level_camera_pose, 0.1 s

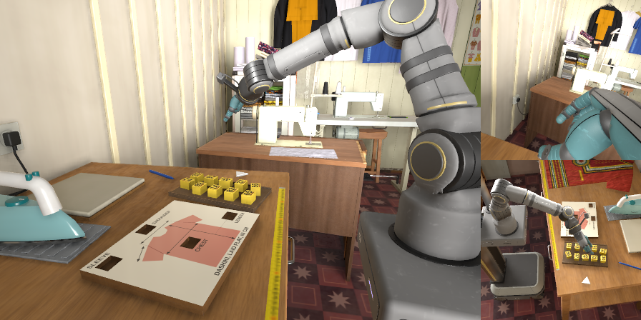R -36 125 868, -52 78 34, 28 -22 94, 23, tips 13 15 105, 13 64 105, 5 37 62. Base. Camera 347, 0 29 96, 100 0 0
R491531467448578534528478594023t500500500i500500500m500500500 B500500500

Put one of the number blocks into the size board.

R480537460452586519475466591023
